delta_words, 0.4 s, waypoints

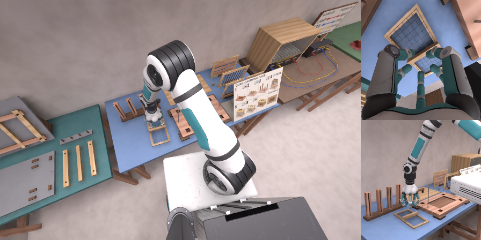R -167 835 462, 0 100 0, 32 0 -95, 48, tips 0 -34 146, 30 -10 146, 18 25 146, -18 25 146, -30 -10 146. Base. Camera 937, 0 87 50, 100 0 0

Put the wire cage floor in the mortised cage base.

R left 3 down 20 near 5 cw 1 open 6t500499501i504499501m503503501r497503501l496499501 B500500500
